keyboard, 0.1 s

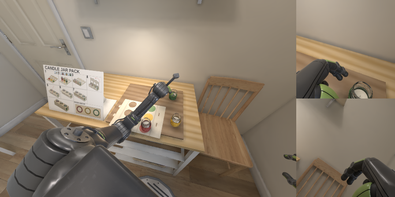R 473 394 79, 18 65 74, 15 -76 63, 47, tips 15 16 124, 24 77 125, 6 77 125, -10 41 66, -21 39 59. L 149 440 535, 61 74 27, 40 1 -92, 77, tips 15 -1 125, 24 -92 126, 6 -93 125, -10 -41 66, -21 -39 60. Base. Head 34 44. Camera 536, 0 69 72, 100 0 0

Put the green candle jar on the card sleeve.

L> d3 f4 w1 x1
